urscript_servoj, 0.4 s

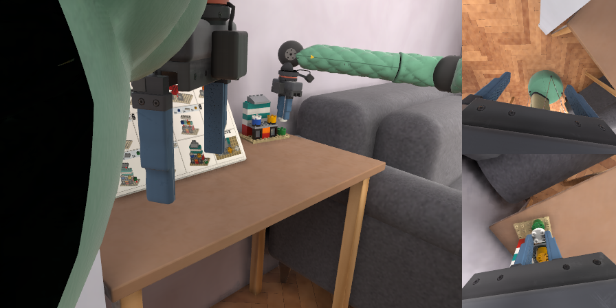R joints 82 55 -78 87 -92 92 -41, 861 -423 817, 2 7 -100, -95 30 0, 25. L joints 81 93 -53 141 112 -106 75, 406 433 995, 0 0 -100, 41 -91 0, 110. Torso joints 482. Base. Camera 177 645 1113, 62 -71 -34, -75 -66 3
servoj([1.4245, 0.9611, -1.3569, 1.5224, -1.6128, 1.6041, -0.7155]) # right
rq_move(198) # right
servoj([1.4070, 1.6223, -0.9333, 2.4627, 1.9541, -1.8486, 1.3169]) # left
rq_move(0) # left
set_torso([0.482])
set_base([0.000, 0.000, 0.0000])

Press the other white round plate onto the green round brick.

servoj([1.4004, 0.9619, -1.3634, 1.5216, -1.6280, 1.5715, -0.7198]) # right
rq_move(254) # right
